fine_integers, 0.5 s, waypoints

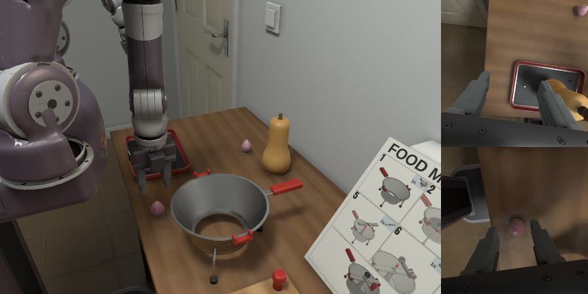R 237 -33 85, -3 12 -99, 100 8 -2, 47. L 336 347 231, 34 -3 -94, -9 -100 0, 70. Base. Camera 138 -673 574, 33 78 -52, 92 -39 0
23704,-3294,8510,-20670,-22281,-1060,4684,33551,34677,23125,30785,-1317,5405,7049,0,0,0

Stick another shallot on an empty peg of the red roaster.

23609,-4021,8424,-21024,-22151,-945,4684,33552,34680,23107,30784,-1320,5413,7049,7,-1,-2
